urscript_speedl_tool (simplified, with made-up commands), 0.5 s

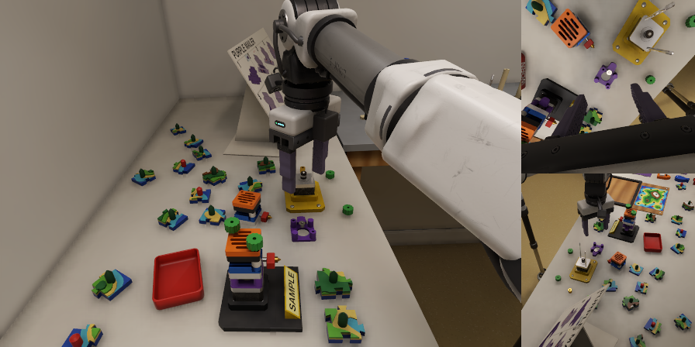R 57 268 437, -1 100 1, 71 0 70, 66. Base. Camera 386, -3 51 86, 100 5 0

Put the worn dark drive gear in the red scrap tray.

speedl(in_tool([0.113, 0.140, -0.059, 0.00, 0.00, 0.14]), a=5)
rq_move(101)
set_base([0.000, 0.000, 0.000])
